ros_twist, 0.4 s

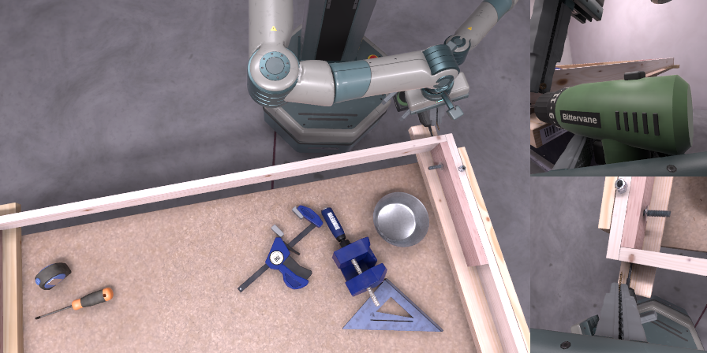R 461 197 79, 2 35 -93, 22 -91 -34, 2. L 401 114 18, 71 -70 -3, -70 -71 8, 56. Camera 909 -225 1050, -28 -2 -96, -3 100 -1

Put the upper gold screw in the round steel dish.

right_twist: {linear: {x: 0.000, y: -0.002, z: 0.007}, angular: {x: -0.05, y: 0.21, z: 0.07}}
right_gripper: {position: 0.000}
left_twist: {linear: {x: 0.000, y: -0.001, z: 0.000}, angular: {x: 0.00, y: 0.00, z: 0.00}}
left_gripper: {position: 0.053}
